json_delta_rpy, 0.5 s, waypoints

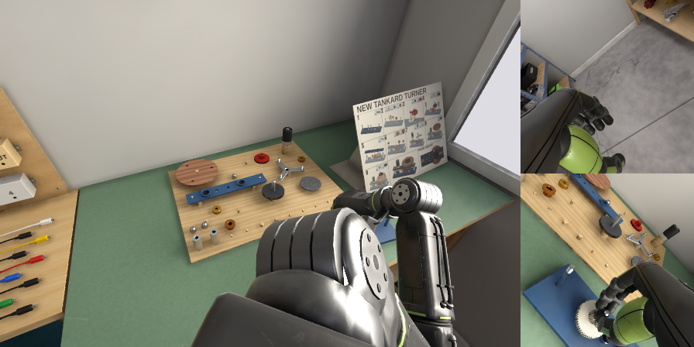R -8 -539 69, 2 -3 -100, 82 -57 4, 7, tips 14 35 124, 23 55 125, 6 58 125, -10 43 56, -22 42 50. L 221 533 284, 1 0 -100, -71 -71 -1, 41, tips 15 -19 124, 21 -75 125, 4 -75 125, -13 -75 121, -28 -76 109. Base. Head -70 40. Camera 47 -79 595, 26 -72 -64, -94 -34 0

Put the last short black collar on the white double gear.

{"right": {"position": {"x": -0.5, "y": 0.2, "z": -7.9}, "rotation": {"roll": -0.2, "pitch": -0.1, "yaw": 0.1}, "grip": 0.00, "thumb": {"thumb_x": 0.6, "thumb_y": 14.3, "thumb_z": -4.9}, "index": {"index_x": -1.0, "index_y": -5.8, "index_z": -1.6}, "middle": {"middle_x": -0.1, "middle_y": -7.9, "middle_z": -3.7}, "ring": {"ring_x": -0.3, "ring_y": -0.6, "ring_z": 0.3}, "little": {"little_x": 0.6, "little_y": -0.5, "little_z": 0.3}}, "left": {"position": {"x": 0.0, "y": 0.5, "z": -0.2}, "rotation": {"roll": 0.1, "pitch": 0.0, "yaw": 0.0}, "thumb": {"thumb_x": 0.0, "thumb_y": -0.1, "thumb_z": 0.0}, "index": {"index_x": 0.3, "index_y": -0.3, "index_z": -0.3}, "ring": {"ring_x": 0.2, "ring_y": 0.2, "ring_z": -0.3}, "little": {"little_x": 0.1, "little_y": 0.0, "little_z": 0.0}}, "base": {"forward": -0.1, "left": -0.1, "turn_left": 0.0}}
